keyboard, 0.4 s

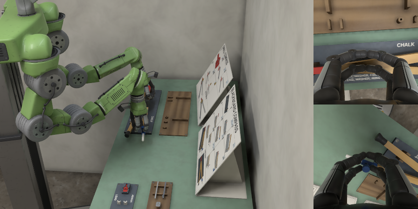R -114 970 1446, 0 100 0, -38 0 92, 0, tips 18 -5 146, 18 8 146, -18 16 146, -18 -15 146. L -71 991 1752, 30 95 -7, -21 0 -98, 0, tips 18 9 130, 18 -4 130, -18 -6 129, -18 7 129. Base. Camera 1035, -2 51 86, 100 4 0

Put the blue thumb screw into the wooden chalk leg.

R> d2 w14 e48
